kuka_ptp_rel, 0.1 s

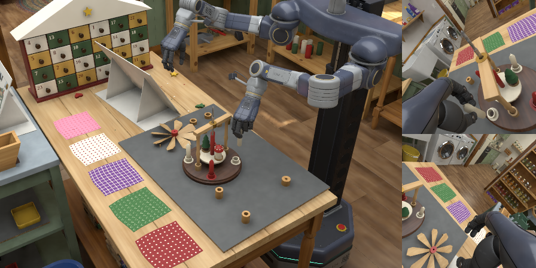R joints 55 92 -59 83 82 -85 8, 562 -281 331, 0 0 -100, 95 31 0, 47, tips 15 15 124, 24 78 125, 6 78 125, -10 40 66, -21 40 59. L joints 11 100 -101 99 64 -94 115, 475 26 164, 1 0 -100, -90 -43 -1, 8, tips 15 -37 124, 24 -60 125, 7 -60 125, -11 -42 56, -22 -41 51. Torso joints 561. Base. Camera 1349 1079 1166, -44 -67 -60, -83 55 0

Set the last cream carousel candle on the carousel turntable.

R: PTP_REL {A1 0.03, A2 0.01, A3 0.01, A4 0.07, A5 0.01, A6 -0.01, A7 0.04}
R: GRIP(47.0)
L: PTP_REL {A1 0.04, A2 -0.24, A3 -0.14, A4 -0.47, A5 -0.29, A6 0.32, A7 -0.35}
L: GRIP(0.0)
